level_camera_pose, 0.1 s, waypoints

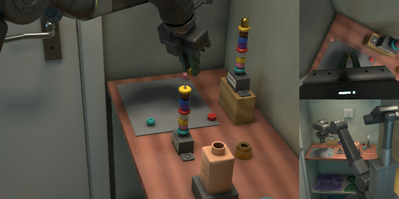R 99 524 1016, 24 94 25, 72 0 -70, 16. Camera 1468, 0 51 86, 100 0 0
R525631504524594525572500430016

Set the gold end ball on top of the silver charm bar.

R521615477525594524572499430012
